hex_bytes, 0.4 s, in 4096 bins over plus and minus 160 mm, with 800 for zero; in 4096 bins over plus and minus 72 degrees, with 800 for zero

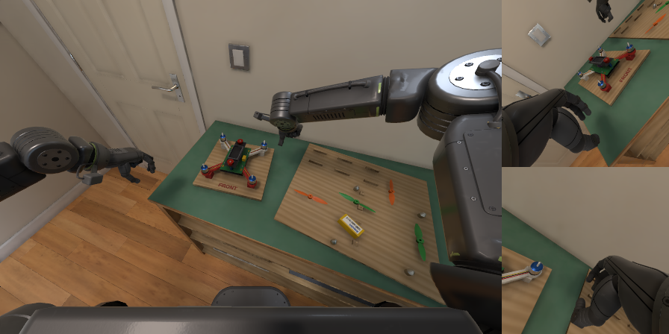R 123 405 467, 0 100 0, 53 0 85, 19, tips 14 18 91, 14 61 92, 5 37 62, -8 34 55, -18 33 49. L -314 391 299, 0 100 0, -50 0 -87, 32, tips 13 -17 104, 20 -62 105, 5 -62 105, -8 -34 55, -18 -32 50. Base. Head 0 50. Camera 563, 0 77 64, 100 0 0

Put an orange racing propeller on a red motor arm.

7F580A804800800800C1D80080080080080080080080080080080080080080080080D7F87FD80080080098F80080080080080080080080080080080080080080080065738F802800800
